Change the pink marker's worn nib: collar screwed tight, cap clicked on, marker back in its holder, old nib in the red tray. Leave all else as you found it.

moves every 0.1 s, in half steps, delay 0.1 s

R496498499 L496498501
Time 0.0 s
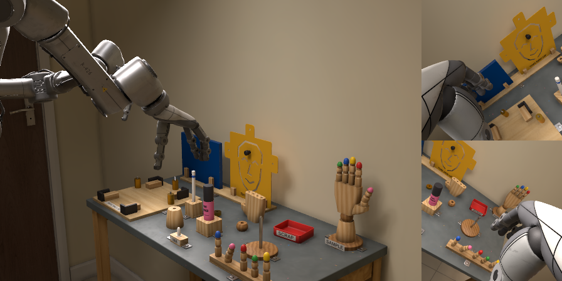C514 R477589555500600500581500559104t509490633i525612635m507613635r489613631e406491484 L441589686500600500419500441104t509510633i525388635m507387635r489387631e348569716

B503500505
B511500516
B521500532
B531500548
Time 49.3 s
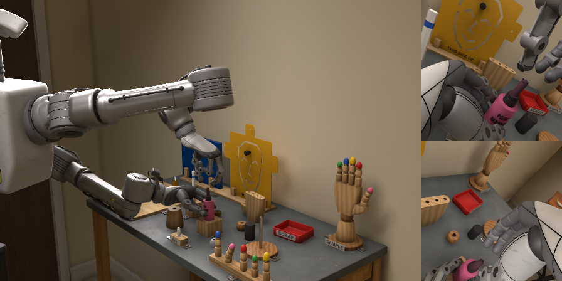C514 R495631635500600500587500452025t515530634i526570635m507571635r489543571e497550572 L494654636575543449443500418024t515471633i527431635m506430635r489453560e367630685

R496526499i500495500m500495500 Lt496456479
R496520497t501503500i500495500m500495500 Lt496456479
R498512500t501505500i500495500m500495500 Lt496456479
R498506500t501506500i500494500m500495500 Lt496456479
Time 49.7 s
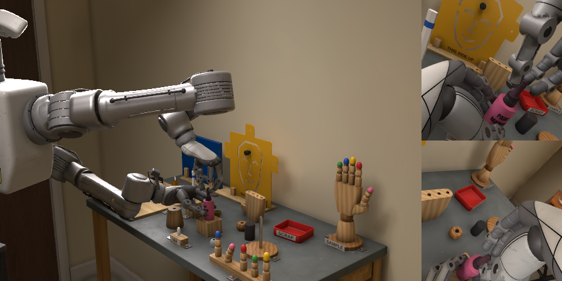C514 R495636635500600500587500452017t515532635i526565636m507566635r489543571e498552573 L494654636575543449443500418024t515471633i527431635m506430635r489453560e367630685

Ri500494500m500495500 Lt496456479
Rt501505500i500494500m500495500 Lt496456479
Rt501505500i500495500m500495500 Lt496456479
Rt501505500m500495500 Lt496456479
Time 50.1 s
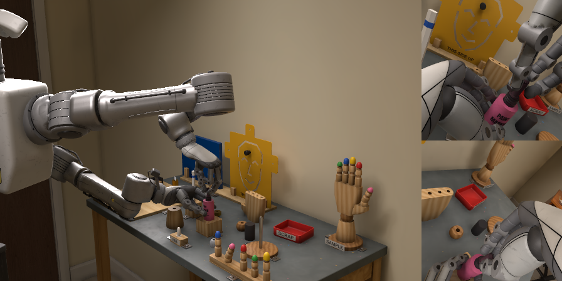C514 R495637635500600500588500452004t516538635i526558636m507559635r489543571e498553573 L494654636575543449443500418024t515471633i527431635m506430635r489453560e367630685

Rt500503499i499498499m500499499 Lt496456479
Rt501508497i498496498m500498498r500501498 Lt496456479
R496488499t501509496m500497497r500500497 Lt496456479
R496476499t501510497i499494498m500496498 Lt496456479
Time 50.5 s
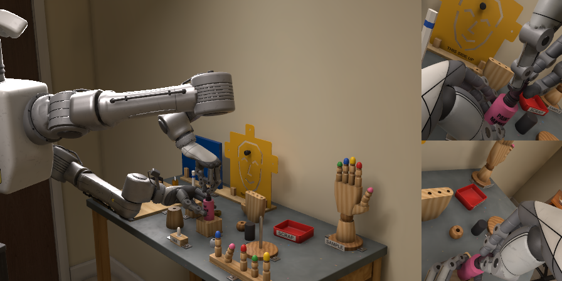C514 R495637635500600500588500452001t517540635i526557636m507558635r489543571e498553573 L494654636575543449443500418024t515471633i527431635m506430635r489453560e367630685

R498454500502502498500t500508497r500500497 Lt496456479i496524490
R500434498505508497500t500508498r500500497 Lt496456479
R526450493507514495500r500500497 Lt496456479
R563490487509520494500r500501497 Lt496456479i494523490
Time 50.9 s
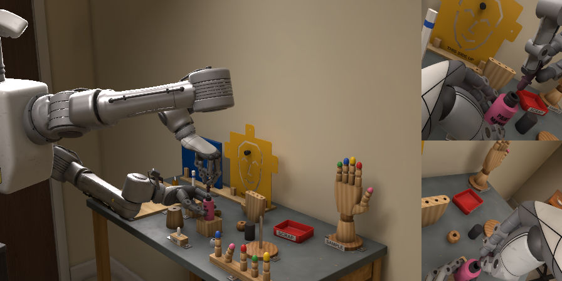C514 R495628635501600502586500450000t517541634i526556636m507557635r489543567e497549570 L494654636575542449443500418024t515471633i528431635m506430635r489453560e367630685

R593524483512522492500 Lt497456479
R599536482512522490500t501509497r500501497 Lt497456479
R599540482512522490500 Lt497456480i497524490
R597540484510522490500t501508497r500501497 Lt496456480
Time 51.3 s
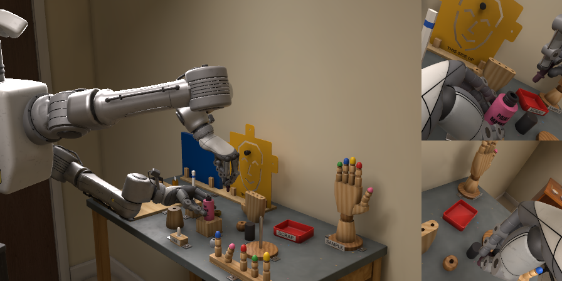C514 R512630632507599509578500437000t517541634i526556636m507557635r489544563e495548565 L494654636575543449443500418024t515471633i525430635m506431635r489453560e367630685

R597540484510520488500 Lt496456479
R598542486510520488500 Lt496456479
R599542484510520488500 Lt496456479
R599542484509522485500e510528522 Lt496456479
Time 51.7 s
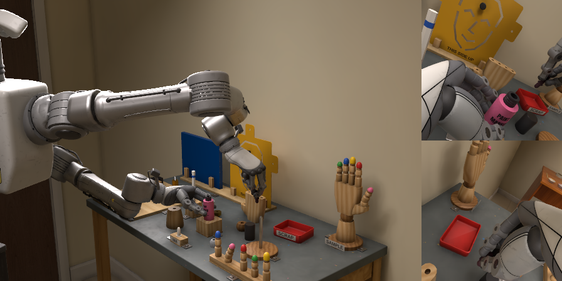C514 R533639629515598514567501426000t517541634i526556636m507557635r489545560e496552565 L494654636575543449443500418024t515471633i527431635m506430635r489453560e367630685

R590540484508520487500e511528529 Lt497456479
R584536487508518487500e511528530 Lt497456479
R567528488506514489500 Lt497456479
R547518490503510493500 Lt497456479
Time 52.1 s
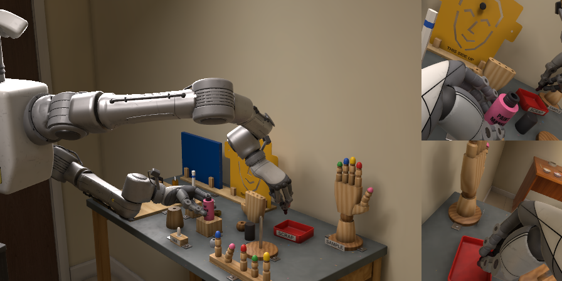C514 R554648627525595518556501417000t517541634i526556636m507557635r489545560e498557570 L494654636575543449443500418024t515471633i527431635m506431635r489453560e367630685

R523510494503506494500 Lt497456479
R509502498 Lt497456479
R500498500 Lt497456479
Lt497456479
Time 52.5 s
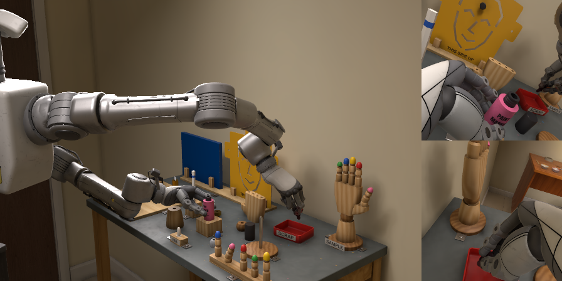C514 R561651625529594518552501414000t517541634i526556636m507557635r489545560e499560572 L494654636575543449443500418024t515471633i527431635m506430635r489453560e367630685

Lt497456479
R494504501 Lt497456479
R492514500 Lt497456479
R487528502 Lt497456479
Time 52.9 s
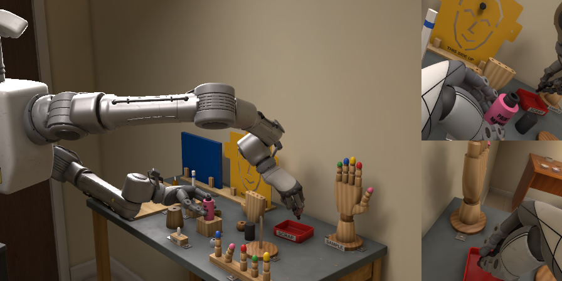C514 R561652626529594518552501414000t517541634i526556636m507557635r489545560e499560572 L494654636575543449443500418024t515471633i527431635m506430635r489453560e367630685

R486542501 Lt497456479
R486544501 Lt497456479
R490534500 Lt497456480
R494518499 Lt497456480
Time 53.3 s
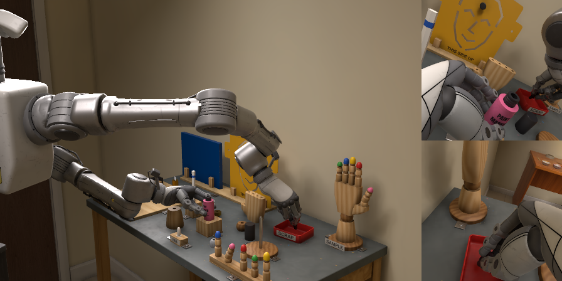C514 R558661626529594518552500414000t517541634i526556636m507557635r489545560e499565575 L494654636575543449443500418024t515471633i527431635m506431635r489453560e367630685

Lt497456480i495524490
Lt497456480
Lt497456480
Rt501508498r500501500 Lt497456480
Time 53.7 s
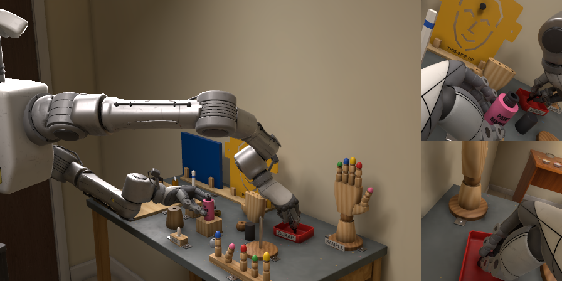C514 R558662626529594518552500414000t517541634i526556636m507557635r489545560e499566575 L494654636575543449443500418024t515471633i526431635m506430635r489453560e367630685

Rt500506498i498498499m500499499r500501501 Lt497456479
R498498500500502500500t499497500i500507500m500507500r500499505 Lt497456479
Rt498488500i500516500m500516500r500499506 Lt497456479
R498496500500502500500t497485501i500517500m500517501r501497508 Lt497456479
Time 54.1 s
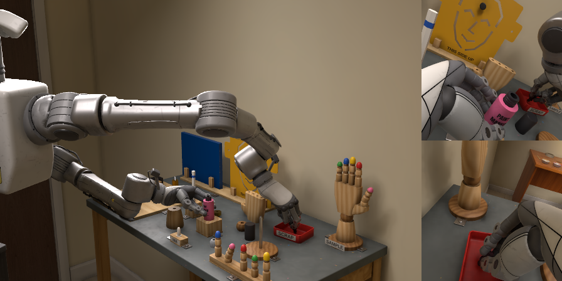C514 R558662626529594518551500414004t517540634i526559636m507561635r489545563e499566575 L494654636575542449443500418024t515471633i526431635m506430635r489453560e367630685

Ri499514500m500513501r500499507 Lt497456479
R496496499500502500500t499494500m500505500r500499505 Lt497456479
R496488499 Lt497456479
R496476499500502500500 Lt497456479
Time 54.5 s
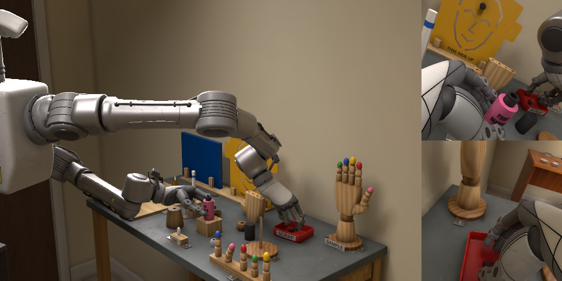C514 R558662626529594518550500413033t515526634i525576636m507576635r489543571e500566576 L494654636575542449443500418024t515471633i526431635m506430635r489453560e367630685

R478468498498510502500 Lt497456479
R448468496497524504500 Lt497456479
R424470494497538506500 Lt497456479
R406474493496548509500 Lt497456479
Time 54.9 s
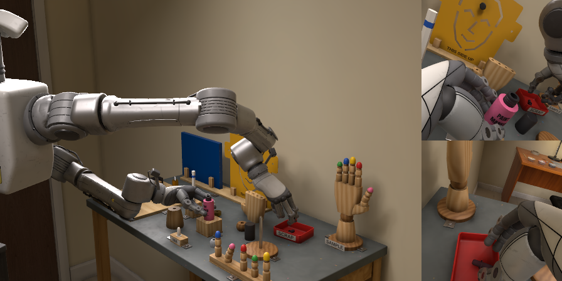C514 R552656626530595513540500408033t515526634i525576636m507576635r489543572e499564575 L494654636575542449443500418024t515471633i526431635m506430635r489453560e367630685

R398480491498552512500 Lt497456479
R396480491498554512500 Lt497456479
R396480491497554514500 Lt497456479
R394480490499554514500 Lt497456479
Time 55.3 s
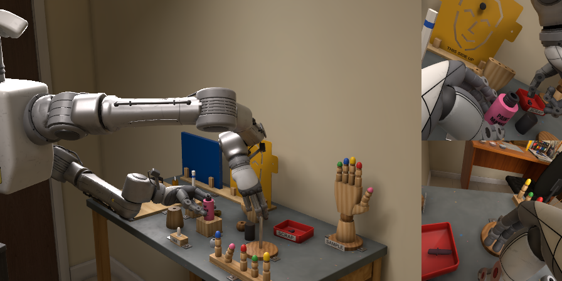C514 R531652623526597502504501400033t515526634i525576636m507576635r489543572e500563577 L494654636575542449443500418024t515471633i526431635m506430635r489453560e367630685

R396482491502554513500 Lt497456479
R396482489502554513500 Lt497456479
R394480488504554513500 Lt497456479
R396480489504552513500 Lt497456479
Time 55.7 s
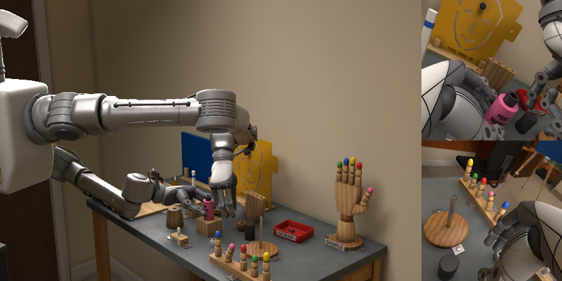C514 R509648621517598495466501406033t515526634i525576636m507576635r489543572e499564575 L494654636575542449443500418024t515471633i526431635m506430635r489453560e367630685

R395480486506554513500 Lt497456479i496525489
R395480486506554511500e492482468 Lt497456479
R395480486508554512500 Lt497456479
R395480486508554512500 Lt497456479
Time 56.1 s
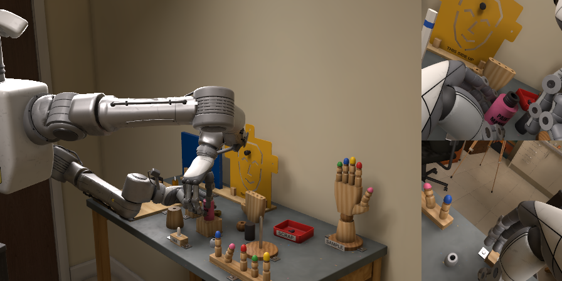C514 R488645619508600494433501425033t515526634i525576636m507576635r489543572e498561569 L494654636575542449443500418024t515471633i527431635m506431635r489453560e367630685

R415500488508552510500 Lt497456479
R443532491509550508500 Lt497456479
R471548494509538506500 Lt497456479
R488542498505522505500 Lt497456479
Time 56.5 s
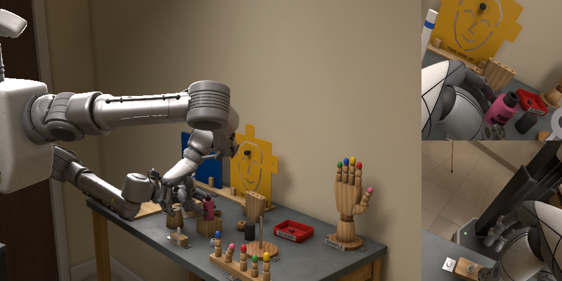C514 R472649617501600499410501456033t515526634i525576636m507576635r489543572e495558559 L494654636575542449443500418024t515471633i527431635m506431635r489453560e367630685

R496526499 Lt497456479
Lt497456479
Lt497456479
Lt497456479
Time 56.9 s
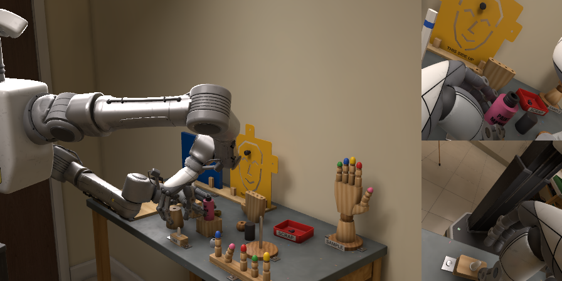C514 R472652617500600500409500459033t515526634i525576636m507576635r489543572e495560559 L494654636575543449443500418024t515471633i527431635m506431635r489453560e367630685

Lt497456479
Lt497456479
Lt497456479
Lt497456479
R498500498 Lt497456479
Lt497456479
Lt497456479
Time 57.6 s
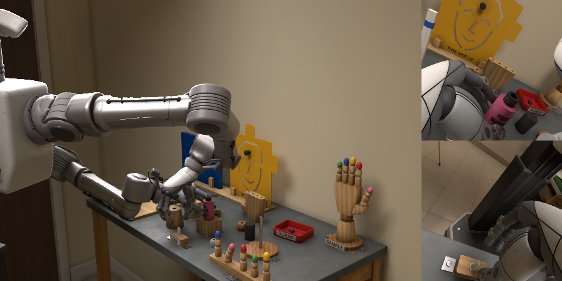C514 R472653617500600500409500459033t515526634i525576636m507576635r489543572e495560559 L494654636575543449443500418024t515471633i527431635m506431635r489453560e367630685

Lt497456479
Rt500502500i500497500m500498500 Lt497456479
R498504500t501505500i500494500m500495500 Lt497456479
R500512502t501505500 Lt497456479
R500520502t501505500i500494500m500495500 Lt497456479
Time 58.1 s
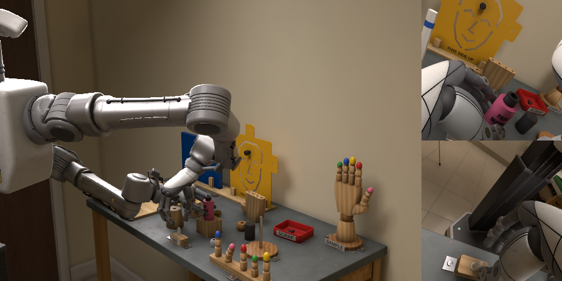C514 R472653617500600500409500459027t515529634i525572636m507573635r489543572e495560559 L494654636575543449443500418024t515471633i527431635m506431635r489453560e367630685

R500524502t501504500i500494500m500495500 Lt497456479
R498526500i500494500m500495500 Lt497456480
R496522497t501504500i500494500m500495500 Lt497456480i495525489
R496516497t501504500i500494500m500495500 Lt497456479
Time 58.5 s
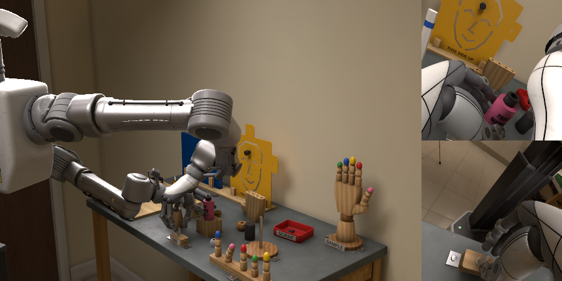C514 R472659617500600500409500459016t516533634i525565636m507567635r489543572e496563561 L494654636575543449443500418024t515471633i527431635m506431635r489453560e367630685

R498510500t501504500i500494500m500495500 Lt497456479
Rt501504500i500494499m500495500 Lt497456480
Rt501504500i500494499m500495500 Lt497456480
Rt501504500i500496500m500495500 Lt497456480
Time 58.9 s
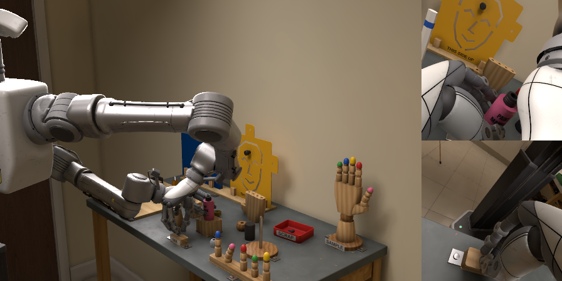C514 R472661617500600500409500459005t517538634i525558635m507561635r489543572e496565561 L494654636575543449443500418024t515471633i527431635m506431635r489453560e367630685

Rt500499500i500499500m500499500 Lt497456480
Rt500504498i499499499m500498498r500500499 Lt497456480
Rt501507498i499498499m499497498r500500497 Lt497456480
R498496500t501508498 Lt497456480
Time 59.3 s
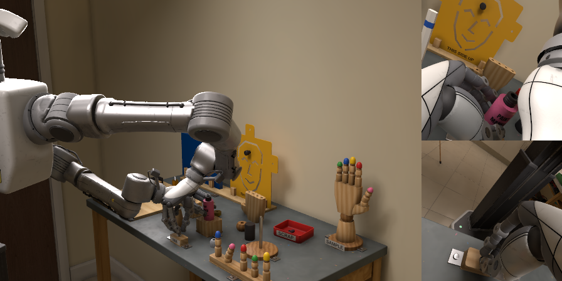C514 R472661617500600500409500459002t517539634i525556635m507559635r489543571e496565561 L494654636575542449443500418024t515471633i527431635m506431635r489453560e367630685

R498484500t500507498i500497499r500500497 Lt497456480
R500468502500498498500t500506498m500496498r500500497 Lt497456480
R509450508500490498500t500505499i499497499r500500497 Lt497456480
R519438516500480500500t500505499m500495498r500500497 Lt497456480
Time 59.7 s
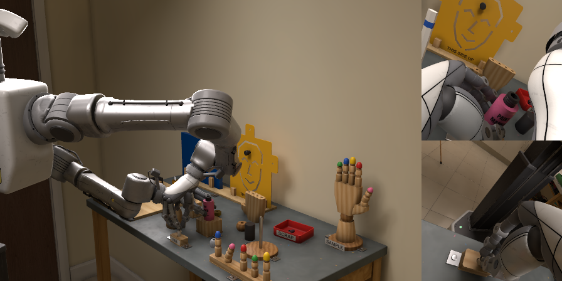C514 R473655618501600500410501456000t517541634i525555635m507559635r489544566e496562561 L494654636575542449443500418024t515471633i527431635m506431635r489453560e367630685

R533428529500466500500 Lt497456480
R544420539500456500500t500505498r500501497 Lt498456480
R549416542498450500500t500505498m500496498 Lt498456480
R551416544498448500500t500505498 Lt498456480
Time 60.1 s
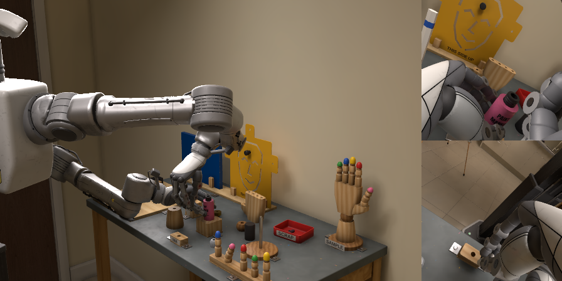C514 R481641624500600501423500436000t517541634i525555635m507559635r489544564e497560565 L494654636575542449443500418024t515471633i527431635m506431635r489453560e367630685

R549416542498450500500t499505498i500498499r500501499e510490553 Lt498456480
R546424539498450498500t499505499 Lt498456480i495526489
R536460533498450498500t499505498r500501499 Lt498456480
R524498523498454498500t499506498e506496544 Lt498456480
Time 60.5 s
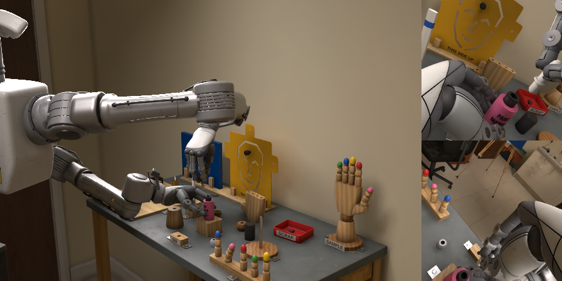C514 R492625632500600501452500413000t517540634i525555635m507559635r489545562e499558575 L494654636575543449443500418024t515471633i526431635m506431635r489453560e367630685

R512522510500468498500t499506498e503496527 Lt498456480
R502526502500484498500t499505499 Lt497456480
R496518499t499505499 Lt497456480
Rt499505498 Lt497456480
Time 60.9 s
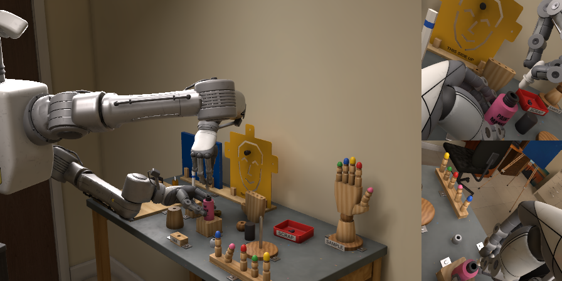C514 R494630635500600500469500405000t517541634i525555635m507559635r489546562e500558580 L494654636575542449443500418024t515471633i525431635m506431635r489453560e367630685

Rt499506498 Lt497456480
Rt499505498 Lt497456480
R498498500t499505499 Lt497456480
R500502500500500502500t499505499 Lt497456480
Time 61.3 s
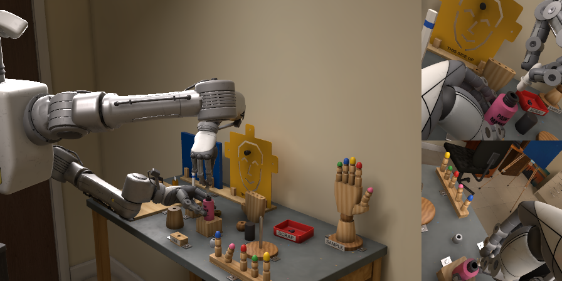C514 R494630635500600500469500405000t517541634i525555635m507559635r489546562e500558581 L494654636575542449443500418024t515471633i525431635m506431635r489453560e367630685

R502508500499500506500t499505499 Lt497456480
R502512500t499506498 Lt497456480
R500512498499500504500t499505498 Lt497456480
R498514498t499505498 Lt497456480
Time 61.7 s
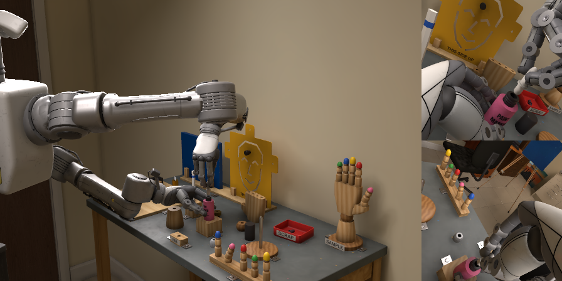C514 R495632635497600500469499405000t517541634i525555635m507559635r489546562e500560581 L494654636575542449443500418024t515471633i525431635m506431635r489453560e367630685

R496516497t498505498 Lt497456480
R496514499t498505498 Lt497456480
R498512500t498505499 Lt497456480
Rt498505499 Lt497456480i497526489
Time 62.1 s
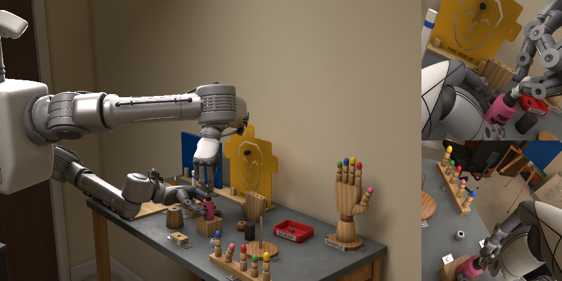C514 R495636635496600499469498405000t517541633i525555635m507559635r489546562e500561582 L494654636575542449443500418024t515471633i525431635m506431635r489453560e367630685

R496500499t498505499 Lt497456480
R496498499t498506498 Lt496456480
Rt498505498 Lt497455479
Rt499504499i500499500m500497499 Lt497455479
